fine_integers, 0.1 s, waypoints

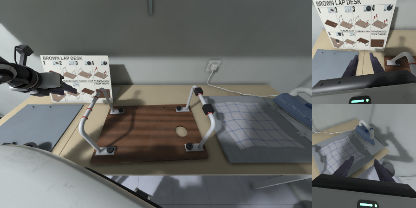R 473 -466 279, 61 -23 -76, -35 -93 0, 80. L 353 568 196, 53 36 -76, 56 -83 0, 45. Base. Head 22 45. Camera 146 31 502, 66 27 -70, 38 -93 0
47304,-46622,27864,27886,-5136,10393,8032,35321,56806,19576,-26525,-8184,-9688,4498,0,0,0,3854,7782

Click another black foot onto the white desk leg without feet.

47281,-46593,27896,27896,-4990,10441,8032,35250,56849,19511,-26525,-8197,-9681,4498,-36,-1,653,3705,7794
